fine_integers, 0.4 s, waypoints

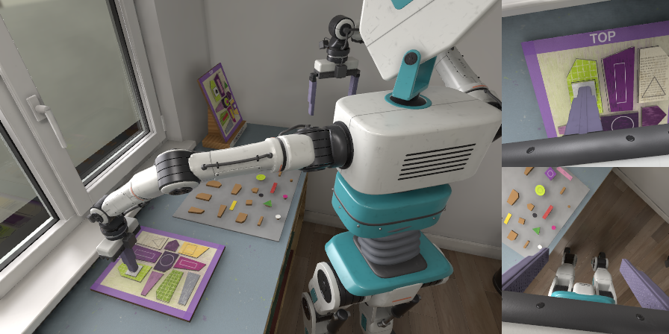R 370 39 1150, 0 0 -100, 0 -100 0, 128. L 146 769 794, 0 0 -100, 88 -48 0, 0. Base. Camera -491 485 1590, 80 -14 -59, -21 -98 -4
37041,3934,115049,-31390,23,-9,12800,14617,76939,79426,27046,15959,-8,0,0,0,0

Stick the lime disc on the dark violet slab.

37039,4018,115124,-31399,21,-10,12800,17001,73745,81663,27041,15963,-43,4000,2,3,2
